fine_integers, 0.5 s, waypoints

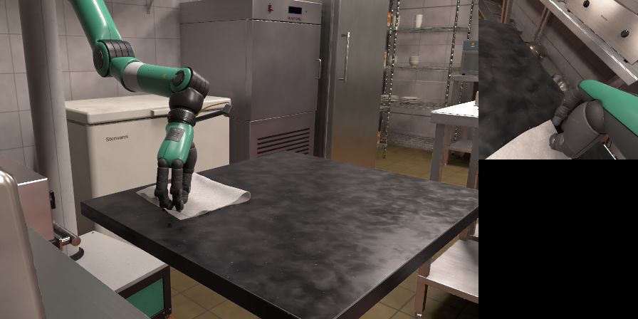R 755 -222 798, -3 4 -100, 33 -94 -5, 17, tips 22 39 154, 30 77 155, 6 77 155. Camera 1386 -866 1116, -57 78 -25, 81 59 0
75472,-22194,79753,-30541,-5130,402,1739,2153,3890,15350,2991,7659,15504,587,7680,15496

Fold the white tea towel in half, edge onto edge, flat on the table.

76312,-22434,79281,-30900,-1414,358,1676,2167,3891,15355,2988,7652,15505,606,7650,15450
